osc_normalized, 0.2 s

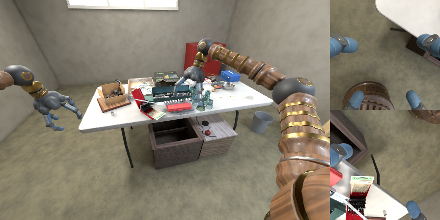R 740 -297 285, -10 31 -94, -12 94 32, 133, tips 0 -81 179, 144 0 160, 0 72 179, -144 0 160. L 780 410 211, 21 -12 -97, 94 -23 23, 131, tips 0 80 179, 71 0 179, 0 -71 179, -71 0 179. Camera 122 -19 669, 78 -18 -60, -22 -97 0

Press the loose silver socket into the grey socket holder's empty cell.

[0.050, 0.099, 0.030, 0.088, 0.022, 0.026, -0.18, 0.000, 0.031, 0.000, 0.000, 0.000, 0.000, 0.000, -0.046, 0.000, 0.000, 0.000, 0.000, 0.213, -0.264, -0.035, -0.078, -0.042, 0.383, -0.16, 0.000, -0.036, 0.000, -0.044, 0.000, 0.000, 0.000, 0.044, 0.000, 0.044, 0.000, 0.000]
